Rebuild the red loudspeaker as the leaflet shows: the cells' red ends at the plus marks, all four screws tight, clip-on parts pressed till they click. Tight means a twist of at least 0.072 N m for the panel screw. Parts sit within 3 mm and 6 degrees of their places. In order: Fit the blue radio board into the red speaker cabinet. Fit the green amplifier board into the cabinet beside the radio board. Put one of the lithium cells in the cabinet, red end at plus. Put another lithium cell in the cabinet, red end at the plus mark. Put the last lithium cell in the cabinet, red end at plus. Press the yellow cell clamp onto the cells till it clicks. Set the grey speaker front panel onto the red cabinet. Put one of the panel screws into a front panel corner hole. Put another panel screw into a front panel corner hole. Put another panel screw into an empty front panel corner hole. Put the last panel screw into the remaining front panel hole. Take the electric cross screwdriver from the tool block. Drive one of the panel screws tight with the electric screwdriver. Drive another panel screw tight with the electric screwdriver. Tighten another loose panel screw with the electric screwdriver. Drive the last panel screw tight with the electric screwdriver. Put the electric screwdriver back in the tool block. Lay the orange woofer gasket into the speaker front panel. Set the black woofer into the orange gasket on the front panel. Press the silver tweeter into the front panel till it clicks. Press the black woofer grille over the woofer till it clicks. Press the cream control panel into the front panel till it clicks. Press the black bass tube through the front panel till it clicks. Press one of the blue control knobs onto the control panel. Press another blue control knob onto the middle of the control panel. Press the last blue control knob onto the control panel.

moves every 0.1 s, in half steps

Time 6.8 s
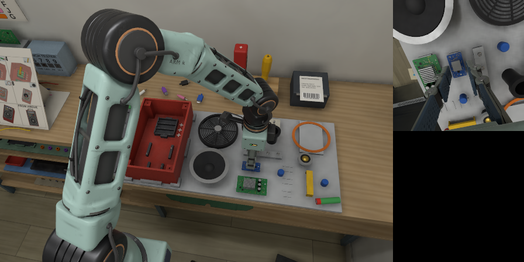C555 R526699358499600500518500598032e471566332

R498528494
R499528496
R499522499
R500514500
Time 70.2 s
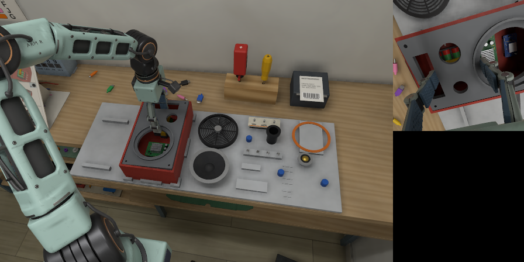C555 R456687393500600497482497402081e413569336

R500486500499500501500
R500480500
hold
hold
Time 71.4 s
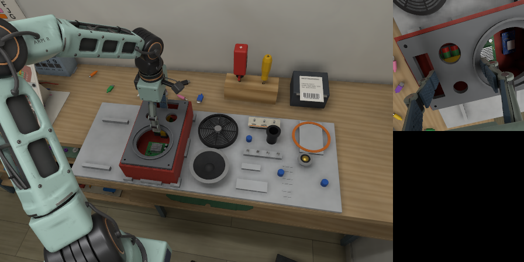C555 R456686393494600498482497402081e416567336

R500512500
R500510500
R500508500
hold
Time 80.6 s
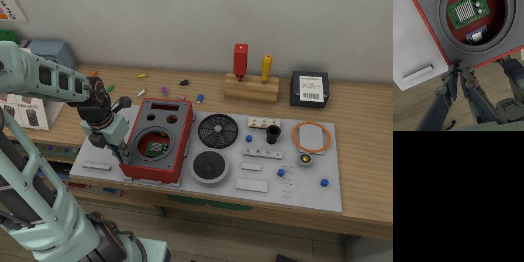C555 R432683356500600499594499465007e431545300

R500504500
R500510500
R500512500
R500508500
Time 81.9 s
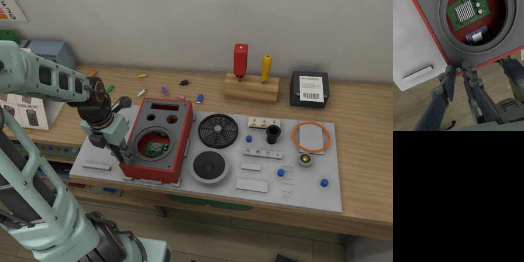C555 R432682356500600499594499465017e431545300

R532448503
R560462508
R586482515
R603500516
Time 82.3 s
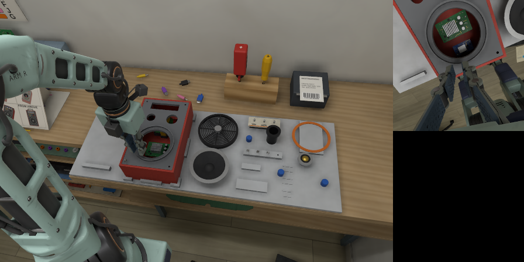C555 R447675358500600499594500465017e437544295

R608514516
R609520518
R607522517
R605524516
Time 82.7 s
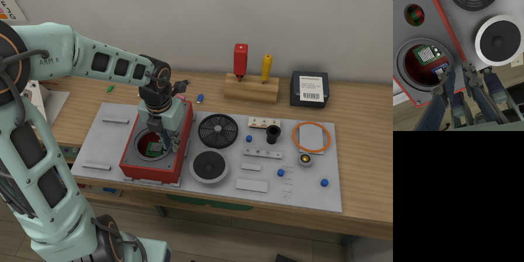C555 R470679362499600499594500465017e438547307

R607526515
R605526516e527530567
R607526517
R607526517
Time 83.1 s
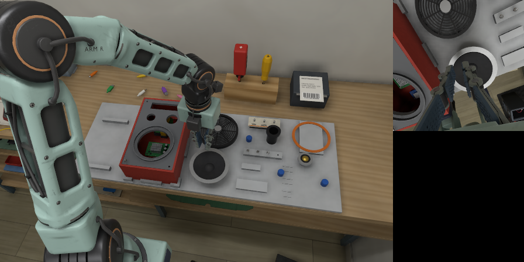C555 R493685366499600498594500465017e445553323

R608528516
R605530516
R598534517
R596540514
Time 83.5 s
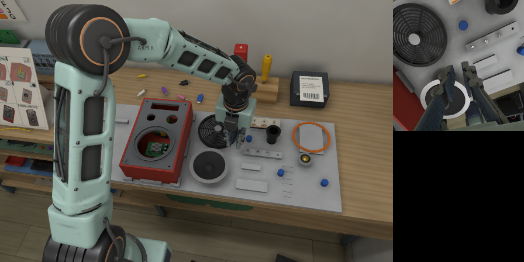C555 R514692369499600498594500465017e459563335

R572542511
R546536507
R521520505
R505506503
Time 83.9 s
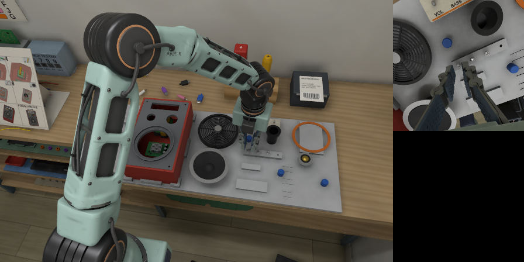C555 R525699371499600499594500465017e467571340

hold
hold
hold
R499514499
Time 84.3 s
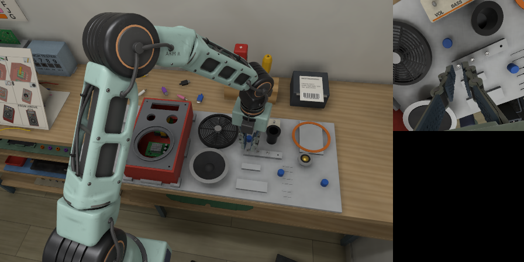C555 R525699371500600499594500465017e467571340

R499528499e505516512
R500530500e506516513
R500524500e506512510
Re504506504
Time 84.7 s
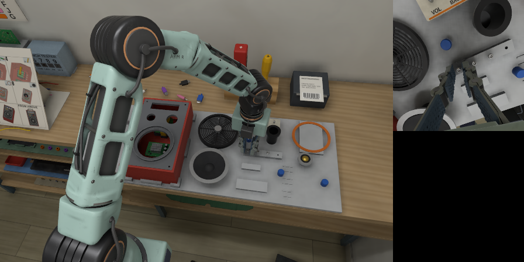C555 R525705371500600499594500465017e469574342

R500504500
hold
R500500500500500500483
hold
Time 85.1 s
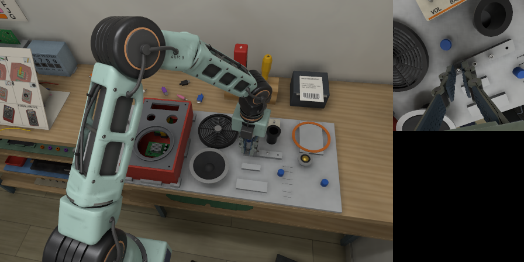C555 R525705371500600499594500465010e469574342

hold
hold
hold
hold
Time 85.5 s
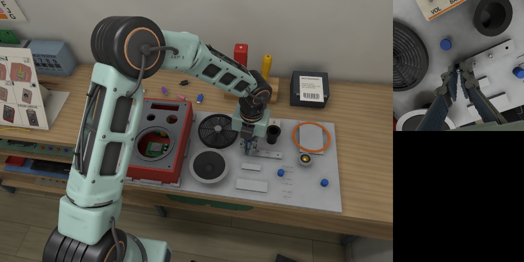C555 R525705371500600499594500465007e469574342

hold
hold
R499474501
R497446505
R486430520
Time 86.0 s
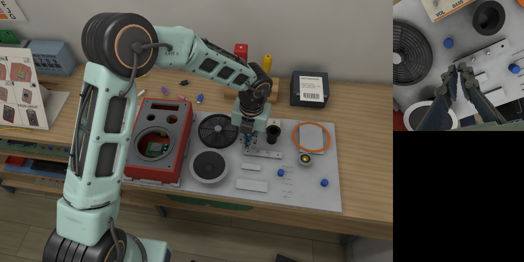C555 R524698372500600499594500465007e467571340

R475430541
R463440560
R451452571
R440464574
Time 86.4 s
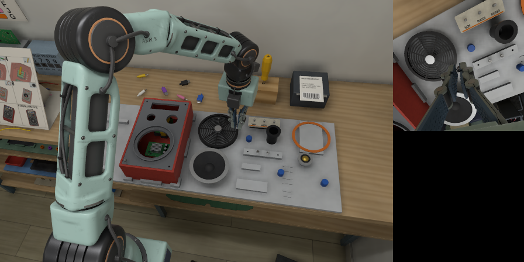C555 R515685385500600499594500465007e458567339

R433472575e457504515
R428482570e458506516
R424484568e458506513
R420486561e458506510
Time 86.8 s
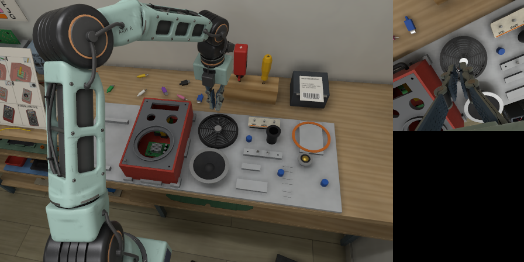C555 R501681399500600499594499465007e449568342

R415490555e458504508
R411492547e457502503
R408490541e456500499
R403490533e455498495
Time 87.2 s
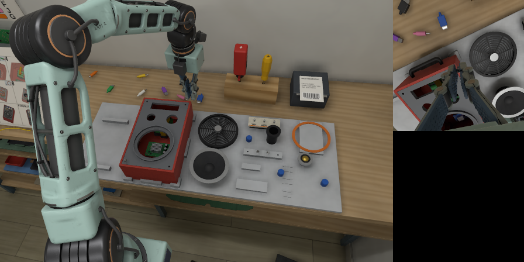C555 R479679410500600499594499465007e439569343

R401490527e454496493
R398494521e454496490
R400498514e455496489
R401502506e457496488
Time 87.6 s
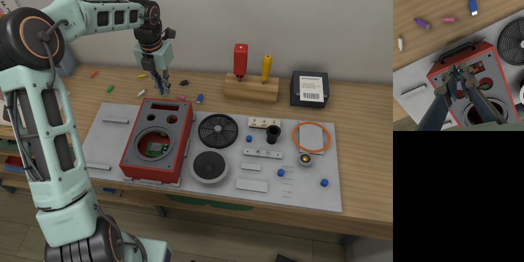C555 R456677414500600499594499465007e429568341

R405508502e460498488
R426516499e469502493
R453522499e480504499
R477516499e490504501
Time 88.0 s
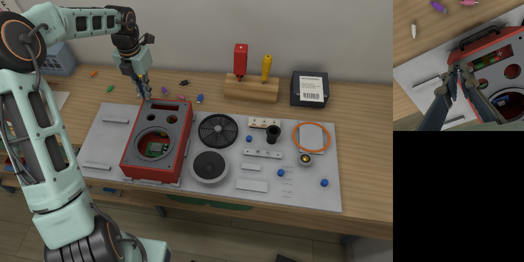C555 R442681414500600499594499465007e421569340

hold
hold
hold
R501504501
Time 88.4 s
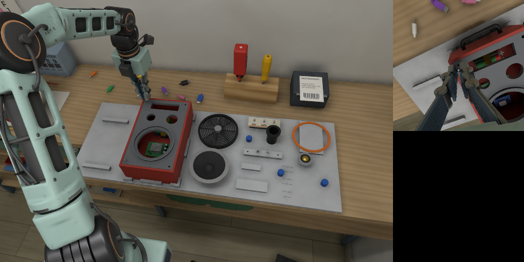C555 R442681414500600499594500465007e421569340

R501508501
R501512501
R501512501
R500508500
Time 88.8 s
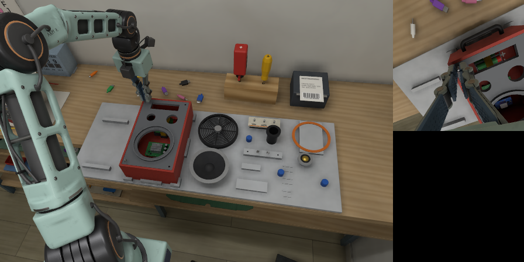C555 R442684414500600499594499465007e421570341

hold
hold
hold
R501504499
R500510500
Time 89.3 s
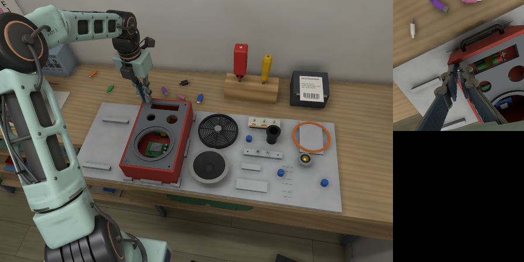C555 R442684414500600499594499465007e421570341

R500510500
R501508501
hold
R500502500501500501510
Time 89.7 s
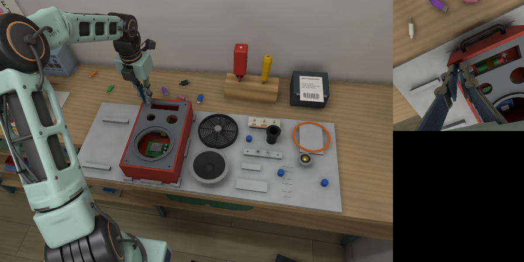C555 R442686414500600499594499465007e421571342

hold
R500500500500500500500
hold
hold
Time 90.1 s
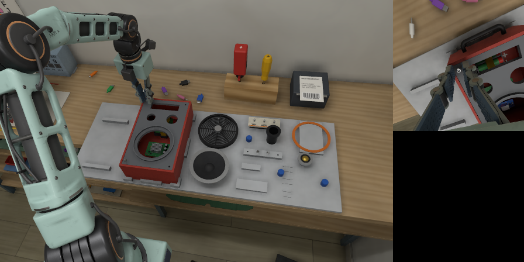C555 R442686414500600499594500465018e421571341

hold
R501478499
R506454498
R525448489
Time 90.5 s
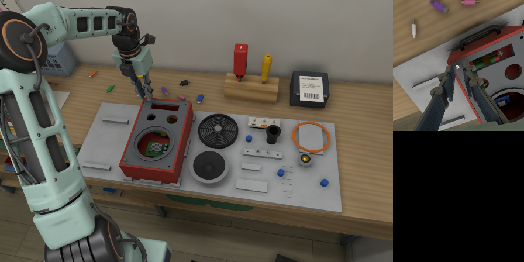C555 R443679413500600499594500465018e422568339

R548460476
R572480463
R587494457
R593506454e534488493
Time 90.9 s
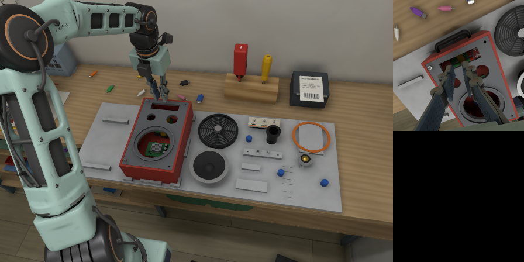C555 R460676405499600499594500465018e429563335

R593514454
R593520454
R595522453
R590522454
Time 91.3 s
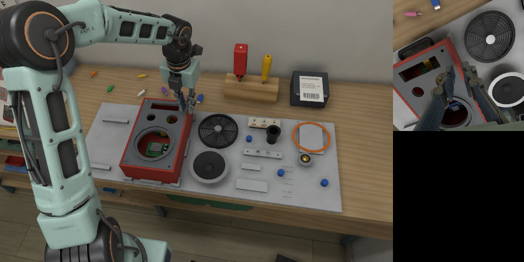C555 R480680395499600499594501465018e438562335

R590522454
R593522454
R592522456
R592524453e545514511
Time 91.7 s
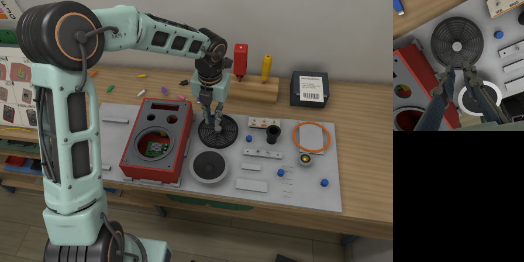C555 R501685385499600499594501465018e448563336

R592526453
R590526454
R592528456
R587532457
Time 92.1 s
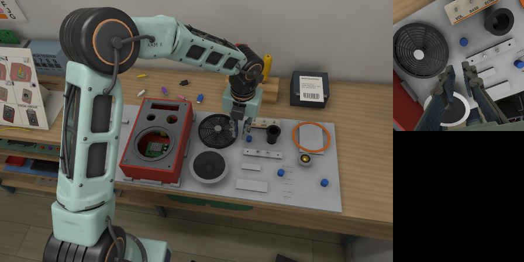C555 R518690377499600499594501465018e461567338

R582536459
R561538470
R539536481
R517520493
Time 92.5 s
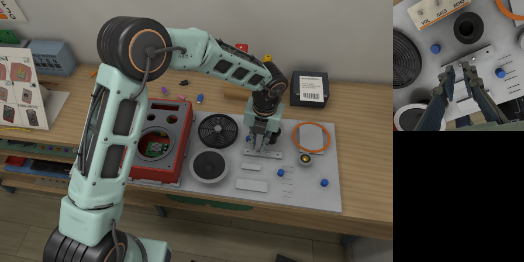C555 R533699370499600499594501465018e472573340

hold
hold
hold
R500516500500500500497
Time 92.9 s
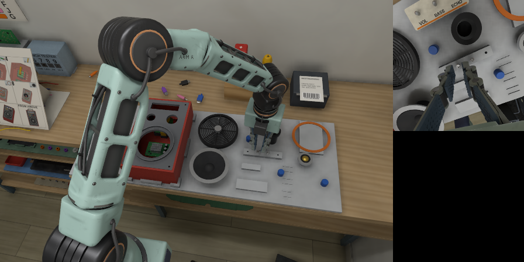C555 R533699369499600499594501465018e472573340

R500530500
R500530500
R500522500
R499512499
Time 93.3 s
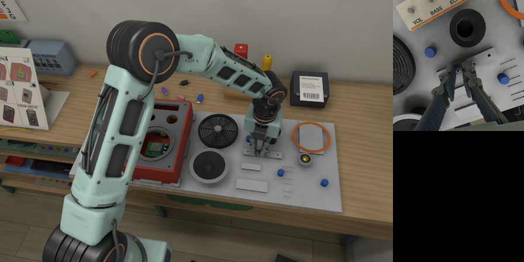C555 R533705369499600499594501465015e474576342

R500504500
hold
R500500500500500497485
hold
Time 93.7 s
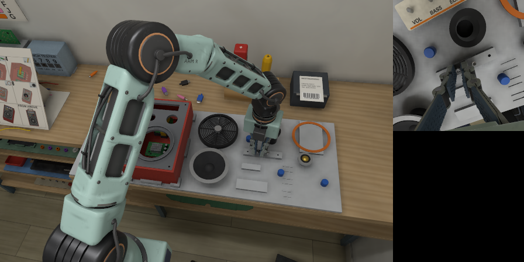C555 R533706369500600499594500465009e474576342

R500500500500500500500
hold
hold
hold
hold
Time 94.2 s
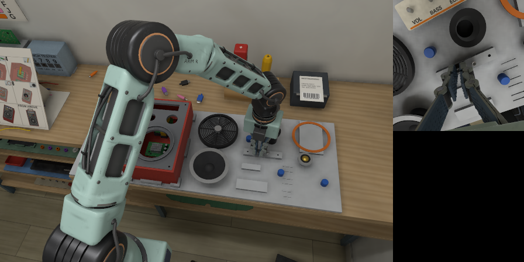C555 R533706369500600499594500465007e474576342

hold
R499470501e486488496
R496442504e474474489
R478426514
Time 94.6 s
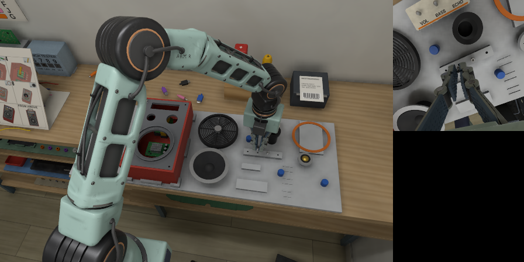C555 R532699370500600500594500465007e471573340

R459426529
R440436540
R424452549
R419468553
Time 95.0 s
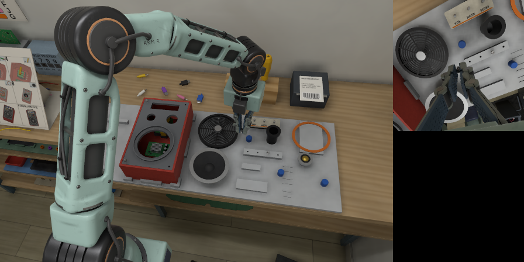C555 R520685378500600500594500465007e460566337

R413476559
R413484559
R413488559e451500509
R413490559e451504511
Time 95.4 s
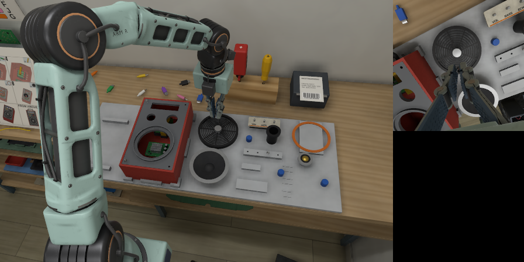C555 R498681392500600499594499465007e448564338

R413492559
R413496559
R419500556
R434506546
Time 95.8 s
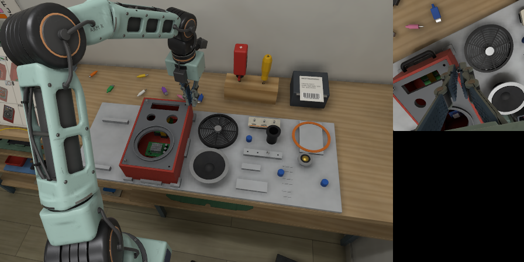C555 R482680403500600499594499465007e439566340

R453510531
R476508516
hold
R500500500
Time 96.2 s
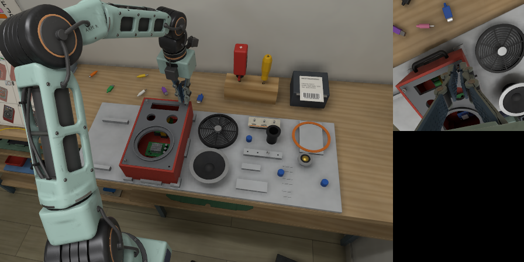C555 R475681407500600499594500465007e436568342

hold
R500502500
R501504501
R503508500
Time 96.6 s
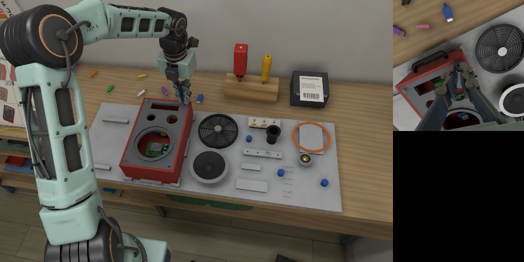C555 R476682408500600499594500465007e437568342

R503512500
R500514500
hold
R500502500
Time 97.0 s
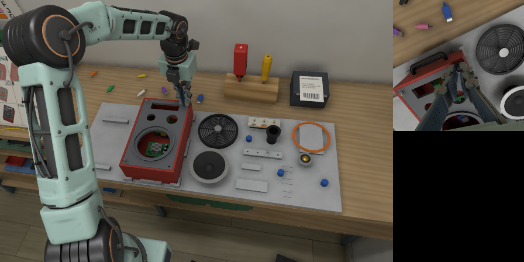C555 R476684408500600499594500465007e437569343

hold
hold
R500504500
R500510500
R500512500
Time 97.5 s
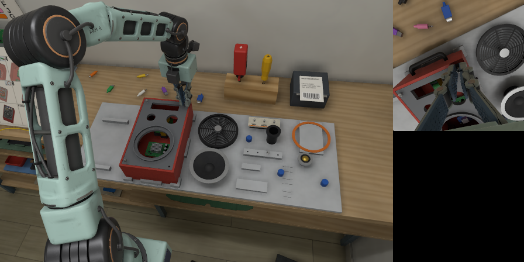C555 R476685408500600499594500465007e437569343

R500508500
hold
R500500500500500500510
R500500500500500500509
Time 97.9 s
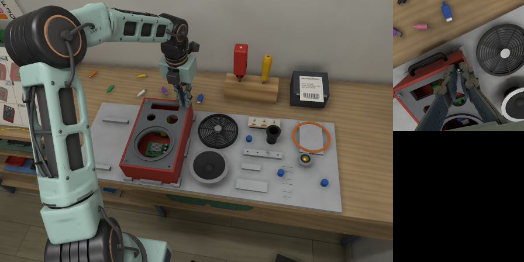C555 R476686408500600499594500465011e437570344

hold
R500502500
hold
hold
hold
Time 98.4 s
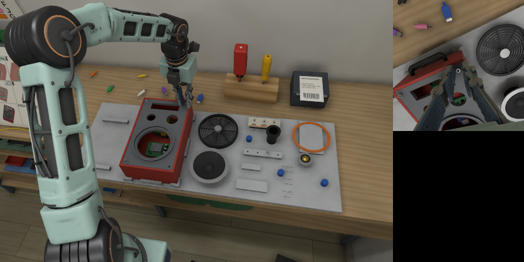C555 R476686407500600499594500465017e437569344

R500500500
R500480500
R504462499
R521462487
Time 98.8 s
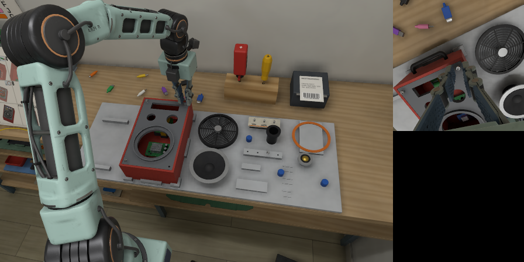C555 R476682407500600499594500465017e437568342

R541480474e513488488
R565498461e525492491
R578510452e537494494
R585516448e543498497
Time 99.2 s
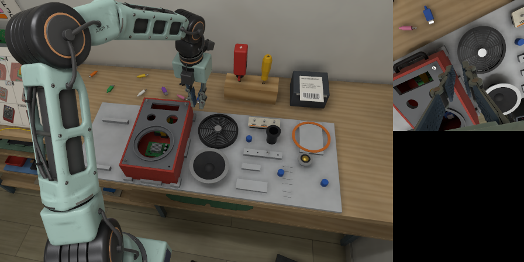C555 R489680399500600499594500465017e443565340

R585520448e544502498
R587526447e547506501
R584526447e548508503
R585528445e551510503
